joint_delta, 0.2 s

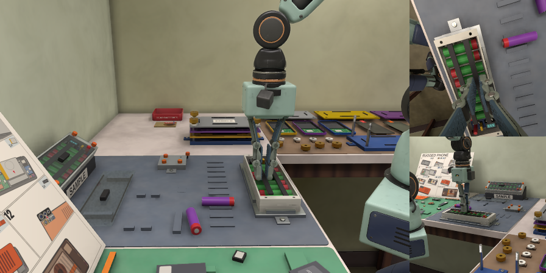R joints -38 2 -9 134 0 44 -103, 304 149 876, 0 0 -100, 75 66 0, 9. Torso joints 251. Base. Camera -9 705 1146, 62 -72 -30, -76 -65 0

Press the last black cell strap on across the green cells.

R501504500504501491501491 B500500500
